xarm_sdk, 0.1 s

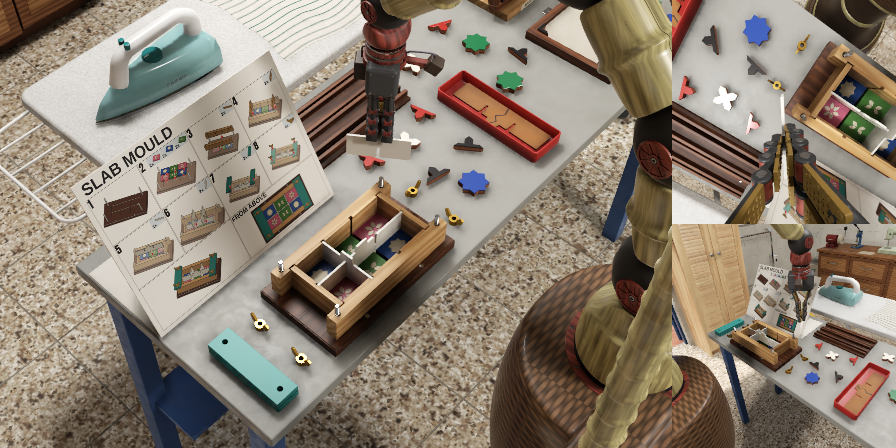R 580 -71 1016, 2 0 -100, -58 81 -1, 3. Base. Camera -156 816 2207, 43 -45 -78, -73 -69 0
arm.set_servo_cartesian([580.3, -71.2, 1015.9, -179.4, 0.6, -144.3])
arm.set_gripper_position(17)
base.move(0.0, 0.0, 0.0)

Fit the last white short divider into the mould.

arm.set_servo_cartesian([535.9, -18.1, 1015.6, -180.3, 0.3, -161.3])
arm.set_gripper_position(0)
